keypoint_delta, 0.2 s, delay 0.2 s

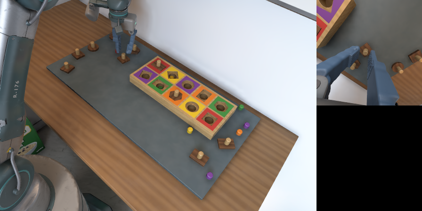R -99 588 750, -1 100 0, -98 -1 19, 26. Base. Camera 659, 7 78 63, 100 -9 0

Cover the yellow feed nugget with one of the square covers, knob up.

R499507507501499499501499499 B500500500
